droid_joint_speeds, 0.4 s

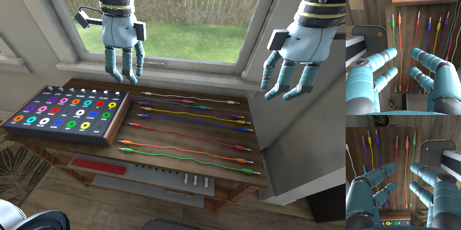R joints 138 38 -110 96 -56 102 54, 428 -175 333, 0 -9 -100, -100 0 0, 21, tips 19 -19 131, 19 19 131, -19 19 131, -19 -19 131. L joints 138 39 -110 96 -56 103 53, 428 182 332, 0 8 -100, 100 0 0, 20, tips 19 18 131, 19 -18 131, -19 -18 131, -19 19 131. Torso joints 597. Base. Camera 130 14 535, 66 12 -75, 18 -98 0

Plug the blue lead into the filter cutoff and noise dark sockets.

[-0.06, -0.08, -0.06, 0.02, -0.13, -0.03, -0.02, 0.81, 0.000, 0.000, 0.000, 0.000, 0.000, 0.000, 0.000, 0.000, 0.000, 0.000, 0.000, 0.000, -0.05, -0.02, -0.04, 0.00, -0.10, -0.04, -0.06, 0.80, 0.000, 0.000, 0.000, 0.000, 0.000, 0.000, 0.000, 0.000, 0.000, 0.000, 0.003, 0.000, 0.000, 0.000, 0.000, 0.000]
